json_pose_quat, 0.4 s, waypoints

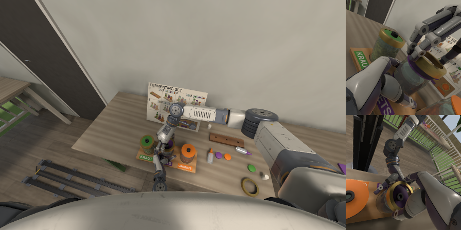R 398 28 156, 0 0 -100, -76 65 0, 82, tips 15 -1 125, 24 96 126, 6 97 125, -10 42 56, -22 42 51. L 391 34 63, 75 -57 -34, -60 -80 0, 96, tips 15 11 123, 24 -104 125, 6 -105 126, -10 -40 66, -21 -39 59. Base. Head 0 52. Camera 124 -2 770, 62 0 -79, 0 -100 0
{"right": {"position": [0.398, 0.028, 0.156], "rotation": [0.001, -0.418, 0.909, -0.001], "gripper": 0.082, "thumb": [0.015, -0.001, 0.125], "index": [0.024, 0.096, 0.126], "middle": [0.006, 0.097, 0.125], "ring": [-0.010, 0.042, 0.056], "little": [-0.022, 0.042, 0.051]}, "left": {"position": [0.391, 0.034, 0.063], "rotation": [0.181, 0.776, -0.263, 0.544], "gripper": 0.096, "thumb": [0.015, 0.011, 0.123], "index": [0.024, -0.104, 0.125], "middle": [0.006, -0.105, 0.126], "ring": [-0.010, -0.040, 0.066], "little": [-0.021, -0.039, 0.059]}, "base": [0.000, 0.000, 0.000], "head": [-0.002, 0.907]}

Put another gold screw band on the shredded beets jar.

{"right": {"position": [0.398, 0.029, 0.157], "rotation": [-0.001, -0.741, 0.672, -0.001], "gripper": 0.068, "thumb": [0.015, 0.012, 0.126], "index": [0.024, 0.089, 0.127], "middle": [0.006, 0.090, 0.125], "little": [-0.021, 0.041, 0.052]}, "left": {"position": [0.391, 0.035, 0.063], "rotation": [0.182, 0.776, -0.262, 0.544], "little": [-0.021, -0.039, 0.060]}}
